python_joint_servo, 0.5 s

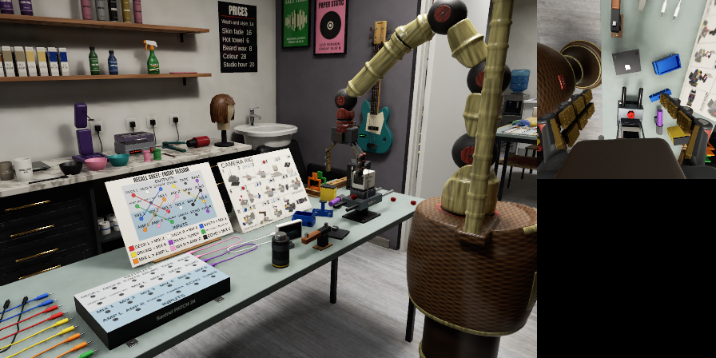R joints -3 -3 29 109 -1 45 -87, 478 20 239, 0 -1 -100, 100 0 0, 121. Torso joints 242. Base. Camera -240 1340 629, 61 -74 -27, -77 -64 -1
arm.servo_j([-0.047, -0.053, 0.501, 1.904, -0.014, 0.786, -1.516])
arm.gripper.move(0.121)
torso.move(0.242)
base.move(0.000, 0.000, 0.000)

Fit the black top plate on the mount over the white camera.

arm.servo_j([-0.147, 0.082, 0.616, 1.881, 0.004, 0.559, -1.496])
